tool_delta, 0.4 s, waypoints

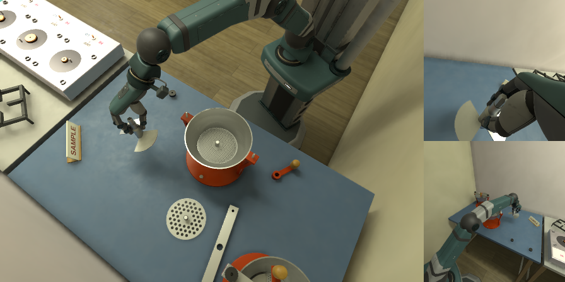R -195 585 315, 12 96 -24, -96 5 -28, 16, tips 15 30 124, 21 62 126, 3 61 125. Camera 741, 3 90 43, 100 -3 0

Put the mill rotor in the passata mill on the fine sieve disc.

R583399448509497486485t503525491i499483493m501492497
